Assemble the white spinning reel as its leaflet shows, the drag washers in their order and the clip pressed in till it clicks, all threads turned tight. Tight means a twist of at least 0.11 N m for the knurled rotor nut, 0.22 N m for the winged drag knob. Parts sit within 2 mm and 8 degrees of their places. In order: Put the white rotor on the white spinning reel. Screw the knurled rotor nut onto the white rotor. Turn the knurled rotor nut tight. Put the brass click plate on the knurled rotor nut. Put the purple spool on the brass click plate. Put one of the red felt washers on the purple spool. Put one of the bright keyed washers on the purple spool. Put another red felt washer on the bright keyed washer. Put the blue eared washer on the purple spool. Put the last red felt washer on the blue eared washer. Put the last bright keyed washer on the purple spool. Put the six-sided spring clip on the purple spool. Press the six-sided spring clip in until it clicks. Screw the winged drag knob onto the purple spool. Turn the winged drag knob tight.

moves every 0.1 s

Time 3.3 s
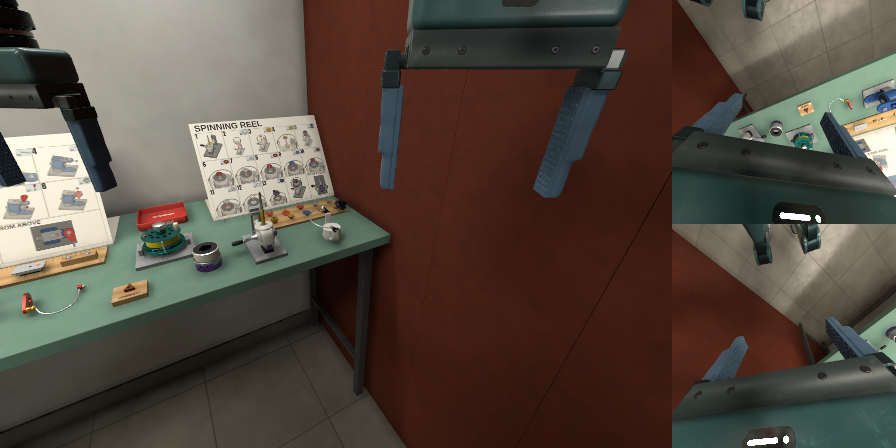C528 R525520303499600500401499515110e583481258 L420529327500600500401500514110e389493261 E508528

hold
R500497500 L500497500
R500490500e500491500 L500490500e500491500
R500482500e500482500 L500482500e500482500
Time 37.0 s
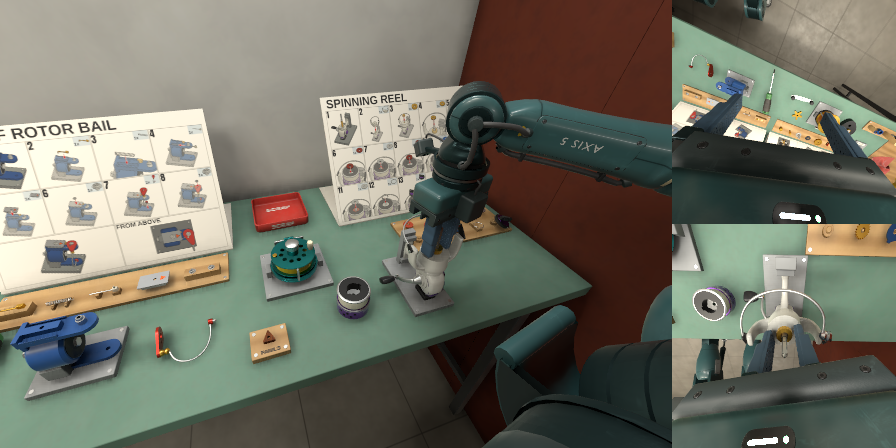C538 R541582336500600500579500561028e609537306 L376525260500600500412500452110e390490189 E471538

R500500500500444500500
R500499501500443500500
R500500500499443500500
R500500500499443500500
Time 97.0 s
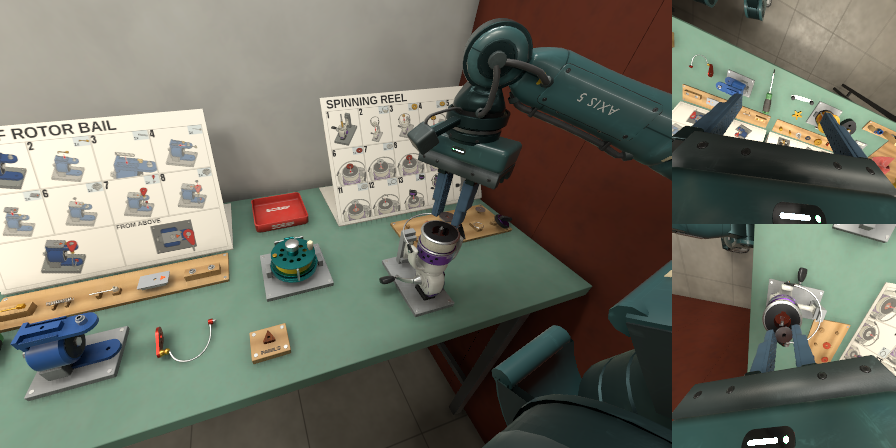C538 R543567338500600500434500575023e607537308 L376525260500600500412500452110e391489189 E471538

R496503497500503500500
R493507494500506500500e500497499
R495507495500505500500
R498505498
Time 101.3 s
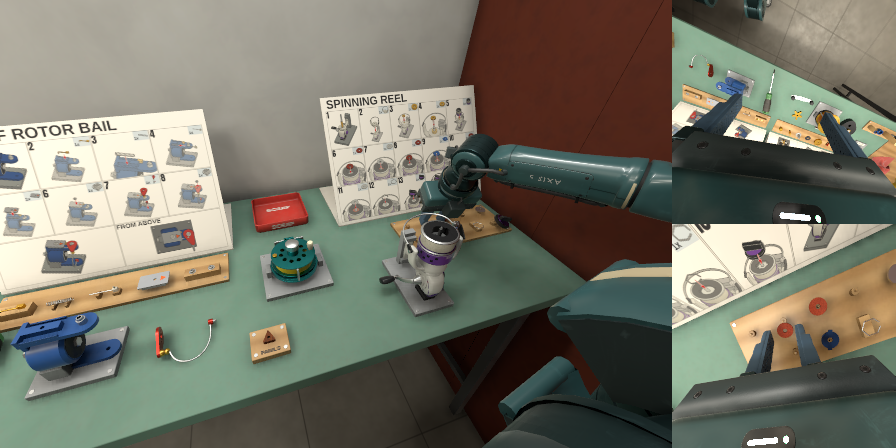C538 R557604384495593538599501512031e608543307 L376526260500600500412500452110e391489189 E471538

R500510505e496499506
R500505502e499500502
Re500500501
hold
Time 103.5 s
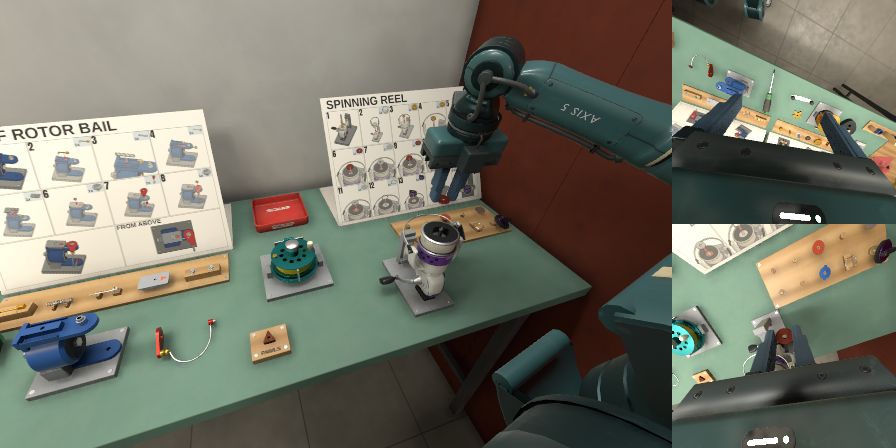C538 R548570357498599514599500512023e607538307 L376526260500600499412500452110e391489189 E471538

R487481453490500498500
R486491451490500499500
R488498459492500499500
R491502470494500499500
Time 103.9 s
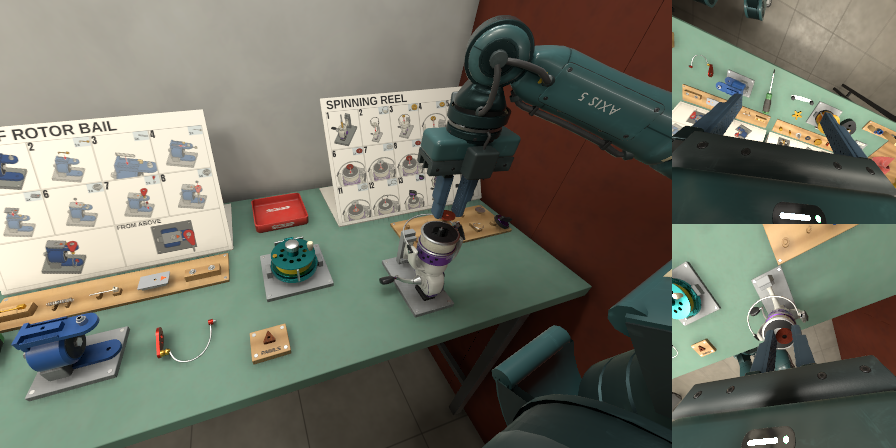C538 R543566338500600503599499512023e607537308 L376526260500600499412500452110e391489189 E471538

R494503483
R497502493
R499501498499500500500
hold
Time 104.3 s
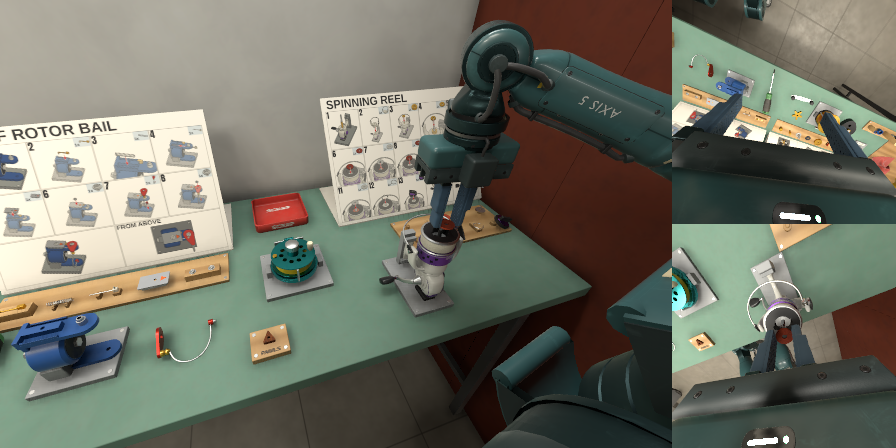C538 R541567335501600500599499512023e607537309 L376526260500600499412500452110e391489189 E471538

R500500500
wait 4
R499503504
R499507507
R499507506
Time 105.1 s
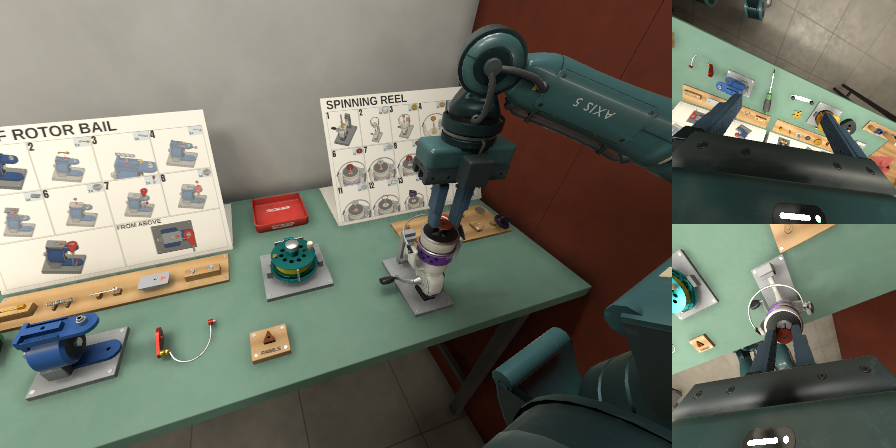C538 R541568336501600500599499512023e606537309 L376526260500600500412500452110e391489189 E471538

R500505502
R500505500
R500505500
R500504500
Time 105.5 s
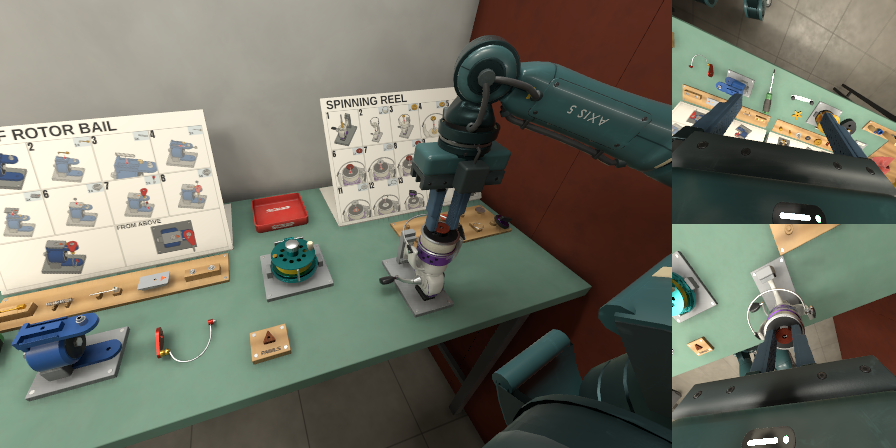C538 R541571337501600500599499512023e606538309 L376526260500600500412500452110e391489189 E471538

R500504500
hold
R500501500
hold
hold
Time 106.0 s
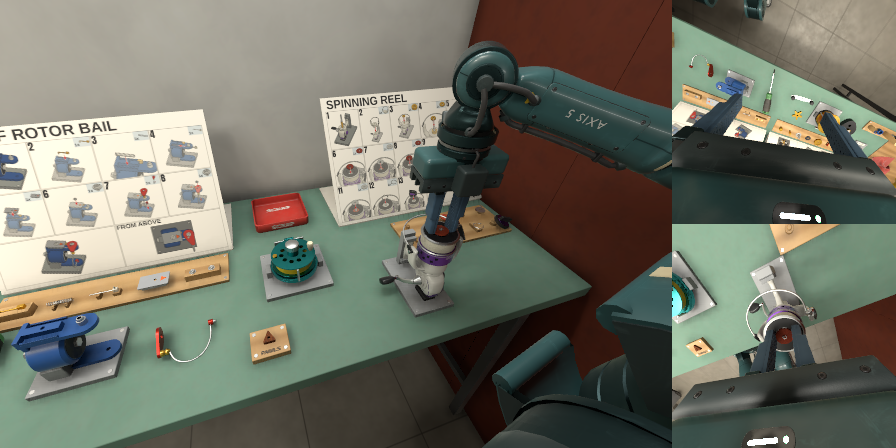C538 R541572337501600500599499512023e607538309 L376526260500600500412500452110e391489189 E471538

R500500500500500500510
R500500500500500500508
hold
hold
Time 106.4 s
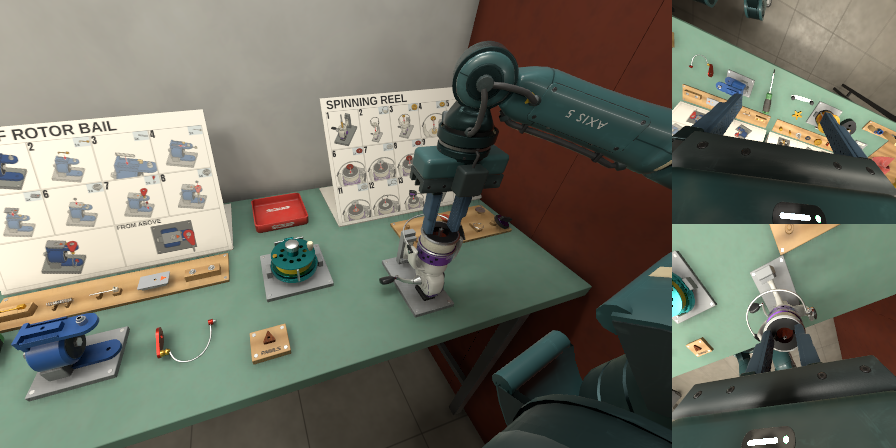C538 R541572337501600500599499512031e607538309 L376526260500600500412500452110e391489189 E471538

R501495501
R504485504
R511484514500499500500
R521491529
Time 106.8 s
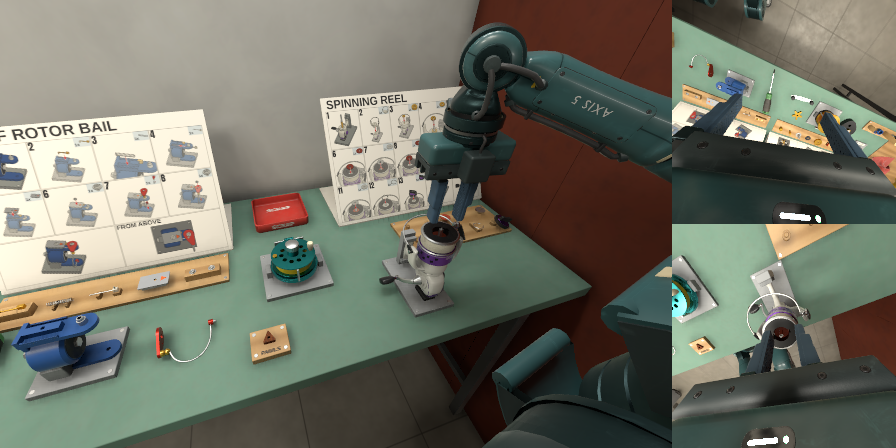C538 R543567340501600500599499512031e606537309 L376526260500600500412500452110e391489189 E471538

R528502537500499501500
R529512539500498500500
R527522536500498500500
R524530532501498500500
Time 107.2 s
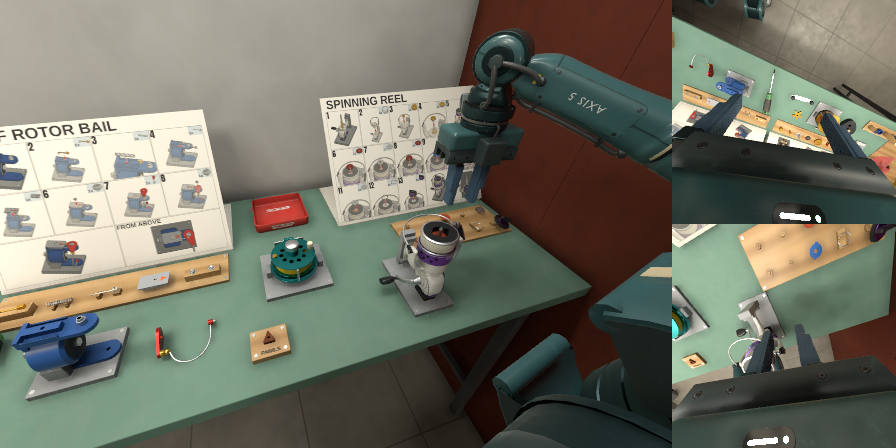C538 R556572356500600499599500515031e608539307 L376526260500600500412500452110e391489189 E471538

R522536529
R521538528501499500500
R521539528500498500500
R520539527
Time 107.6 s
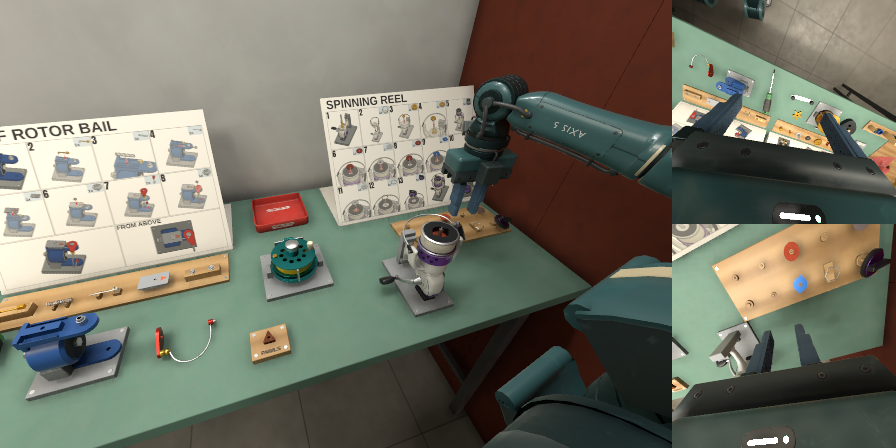C538 R566588368500600499599500517031e608541307 L376526260500600500412500452110e391489189 E471538

R518535524501499500500
R514528520501499500500
R509519514501499500500
R505511507
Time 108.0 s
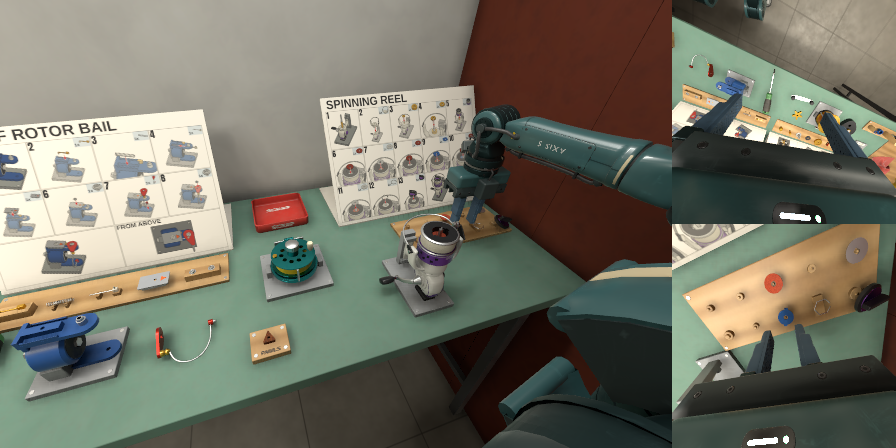C538 R572600377500600499598500519031e605543310 L376526260500600500412500452110e391489189 E471538

R502504503
hold
hold
hold
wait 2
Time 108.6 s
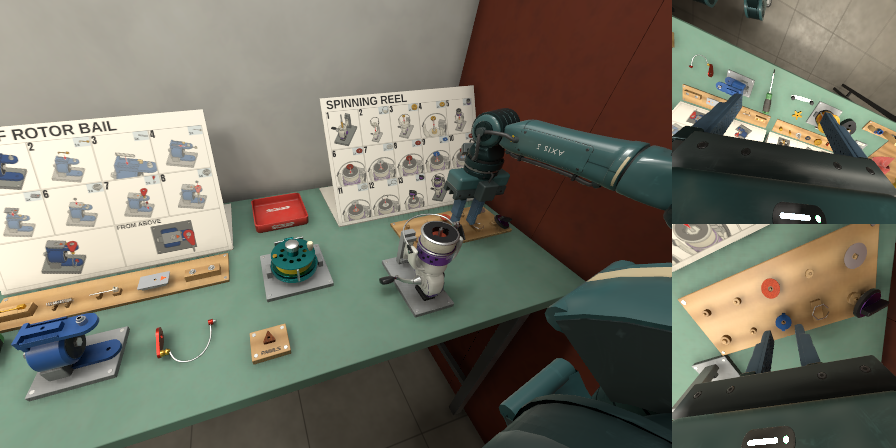C538 R573601378500600500598500519031e605543310 L376526260500600500412500452110e391489189 E471538

R499507502
R499513504
R499514504
R500512502
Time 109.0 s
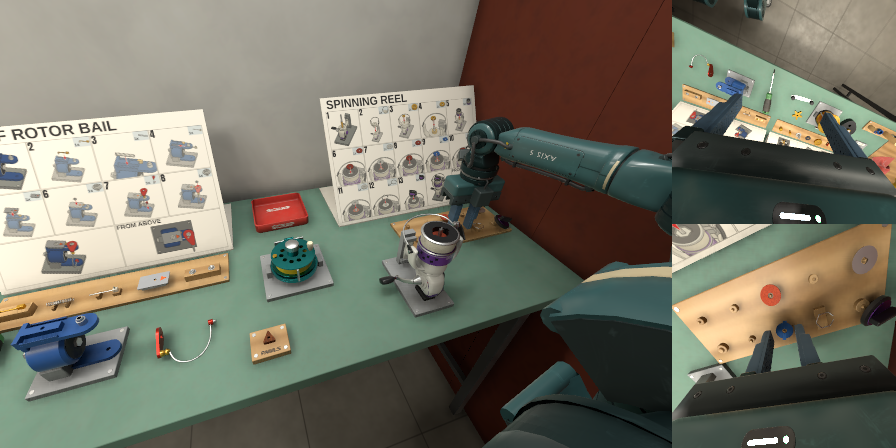C538 R572606379500600500598500519031e604544311 L376526260500600499412500452110e391489189 E471538

R500508501
hold
hold
R500499500500500500483
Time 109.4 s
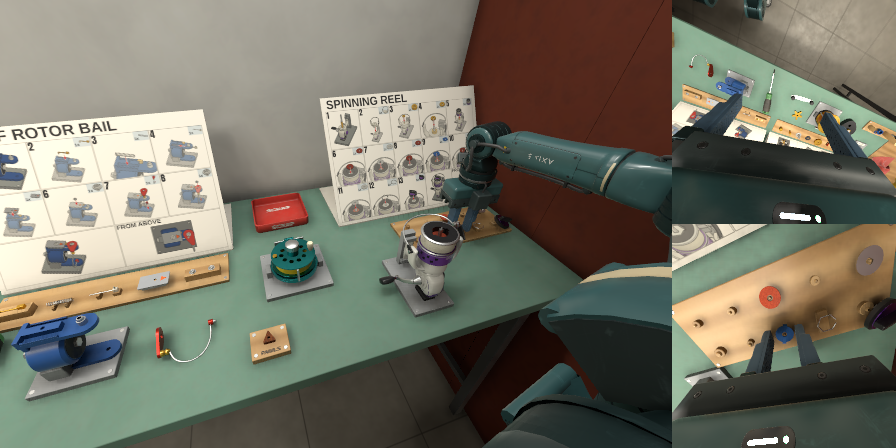C538 R573607379500600500598500519031e604544312 L376526260500600500412500452110e391489189 E471538

hold
hold
hold
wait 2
R499490498500501500500
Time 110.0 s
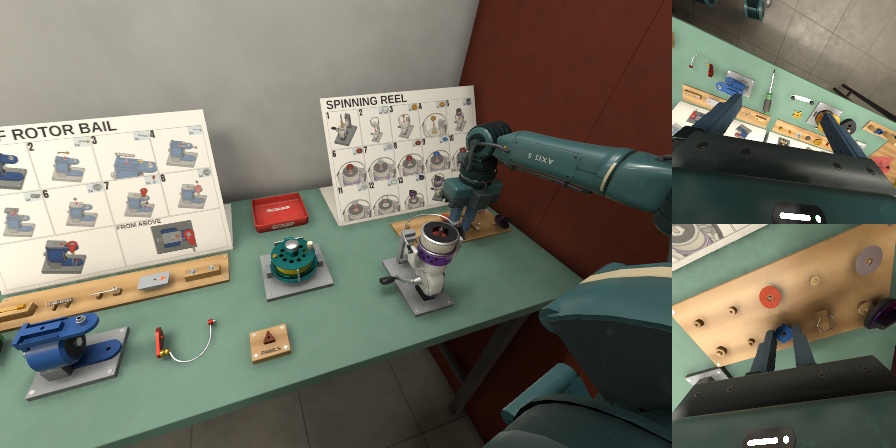C538 R573607379500600500598500519023e604544312 L376526260500600500412500452110e391489189 E471538

R496479495500504500500
R490470486500511500500
R485466478500518500500
R482464475499521500500
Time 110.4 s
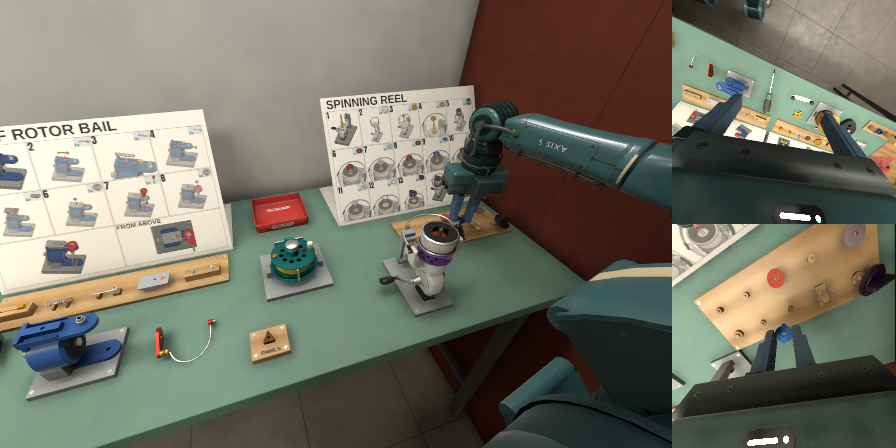C538 R568595373500600501600500502023e606542309 L376526260500600499412500452110e391489189 E471538

R481463475499522500500
R481463474499522500500
R481464473499522500500
R480464472499523500500
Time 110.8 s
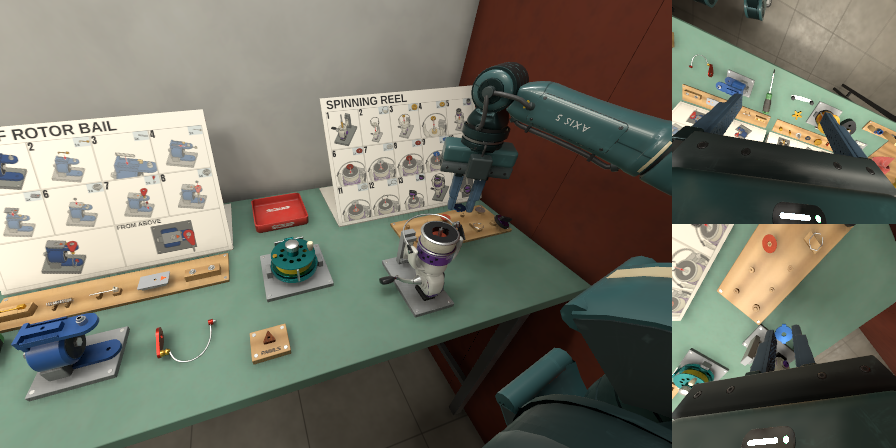C538 R560579362500600501595500469023e608540307 L376526260500600499412500452110e391489189 E471538

R479467472499523500500
R476474468499523500500e497492503 Le500500500
R474481464499524500500
R472489462500524500500
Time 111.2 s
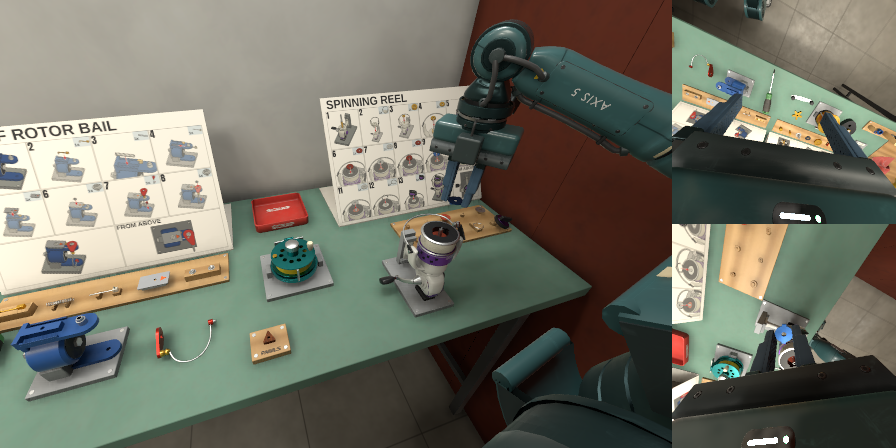C538 R549567348500600501578501437023e607537308 L376526260500600499412500452110e391489189 E471538

R472498463499522500500
R477502470499518500500
R484503478499513500500
R491503487499507500500
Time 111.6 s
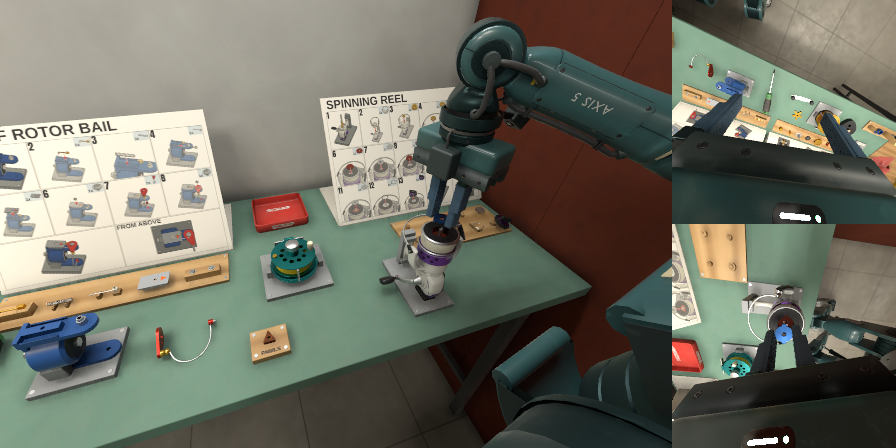C538 R540567335501600501558500419023e605537310 L376526260500600499412500452110e391489189 E471538

R495502495
R498500499
hold
R500500500500501501500
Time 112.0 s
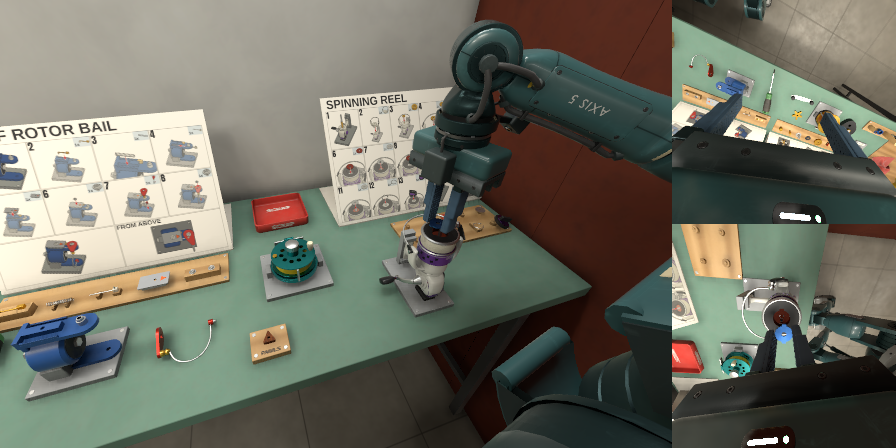C538 R538567334501600500556500417023e605536311 L376526260500600500412500452110e391489189 E471538

hold
R500500500500500500500
hold
R500500500
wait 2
R505503504500499500500
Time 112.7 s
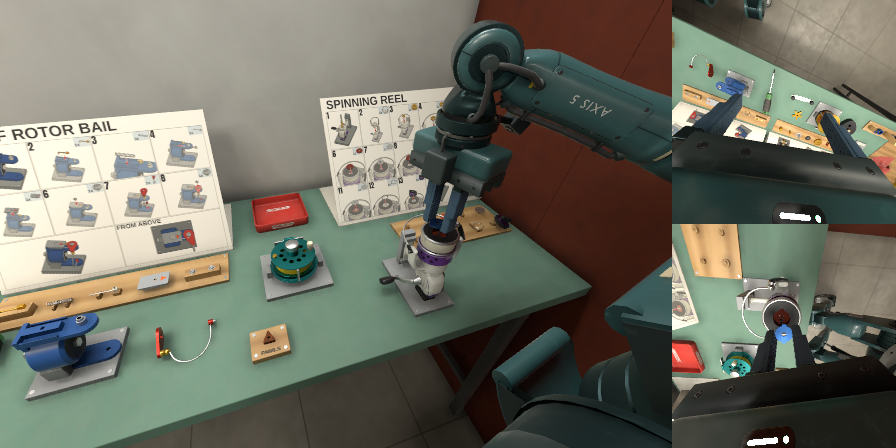C538 R538567334500600500556500417023e605537310 L376526260500600500412500452110e391489189 E471538

R509506507500498500500
R507507505
R503506502
R501505500
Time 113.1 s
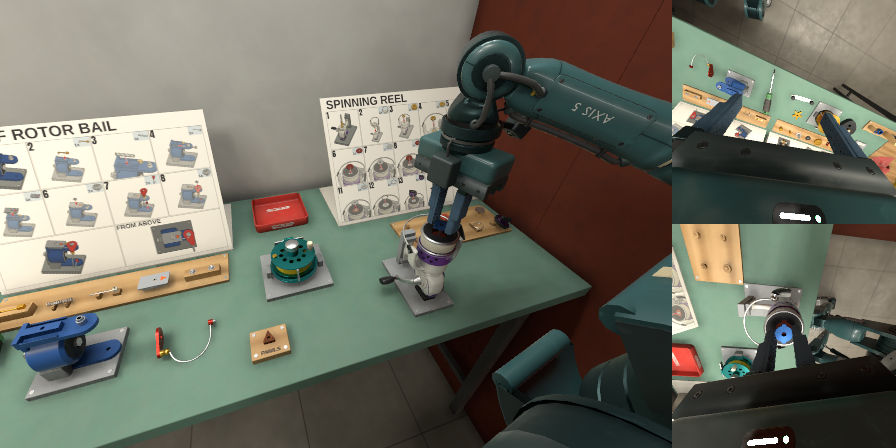C538 R541570336500600500557500418023e607538308 L376526260500600500412500452110e391489189 E471538

R500505500
R500505500
R500504500
hold
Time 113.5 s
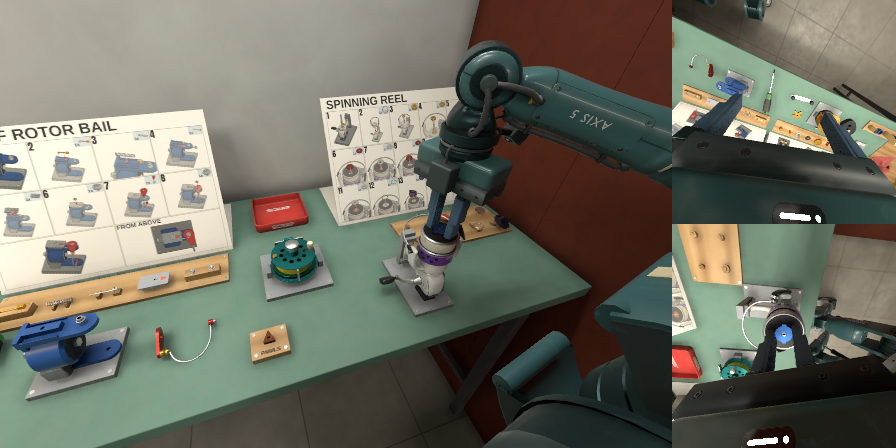C538 R541572336500600500557500418023e607538308 L376526260500600500412500452110e391489189 E471538

hold
hold
R500500500500500500510
R500500500500500500508
hold
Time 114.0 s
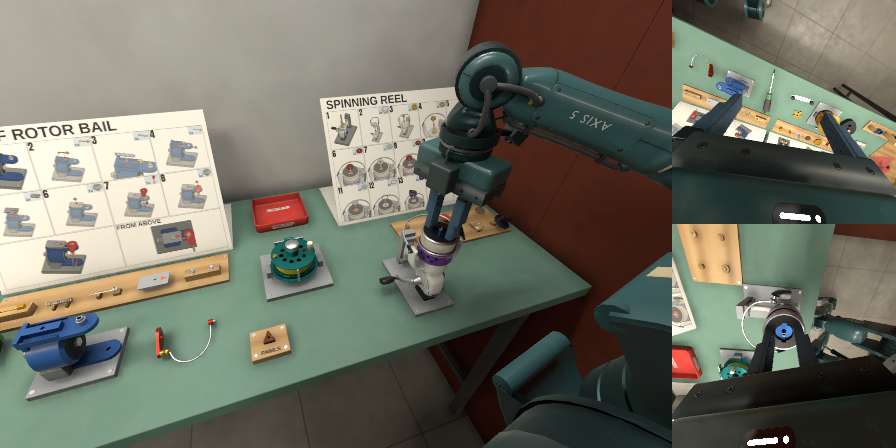C538 R541572336500600500557500418032e607538308 L376526260500600500412500452110e391489189 E471538

hold
hold
hold
R502489504
R505479511
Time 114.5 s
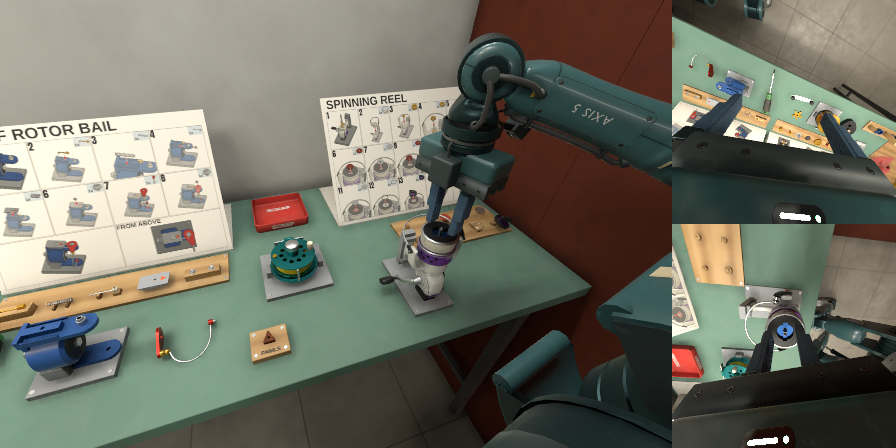C538 R542568337500600500557500418031e607538308 L376526260500600500412500452110e391489189 E471538

R512484527
R519496541
R521514545
R520528542
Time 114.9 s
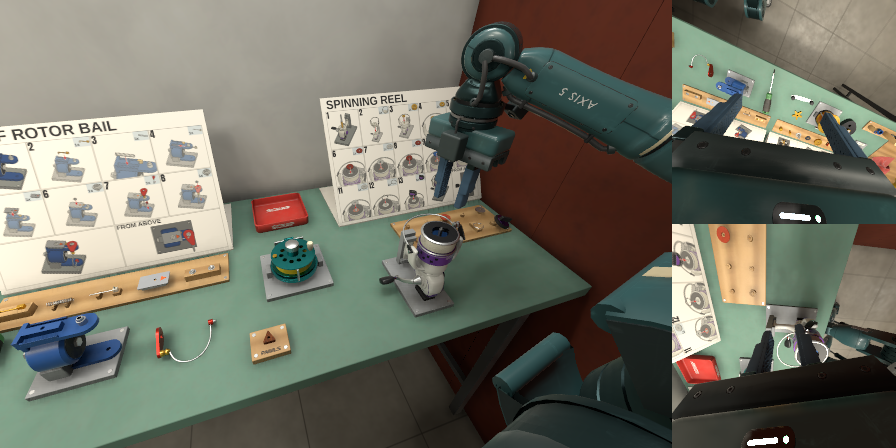C538 R550570354500600499557500418031e605538310 L376526260500600500412500452110e391489189 E471538

R519533540
R519534540
R518535540
R518536541
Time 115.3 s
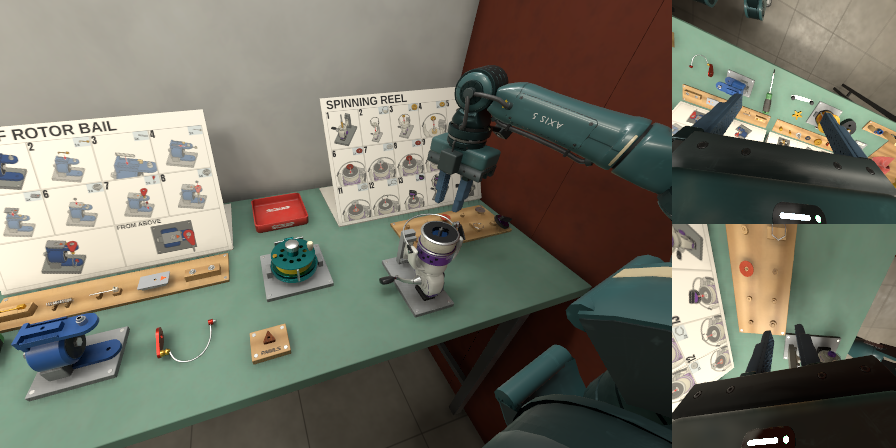C538 R558585371500600499557499418031e603540312 L376526260500600500412500452110e391489189 E471538

R519536540501500500500e489503512
R518534539e487503513
R516530534e485504514
R512523527
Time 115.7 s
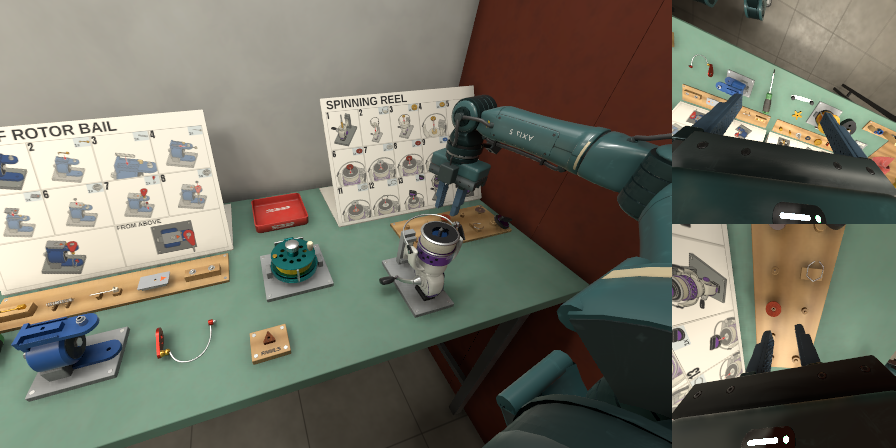C538 R566599387500600499557499418031e597542318 L376526260500600500412500452110e390489189 E471538

R508514517
R504507508
R501503503
hold
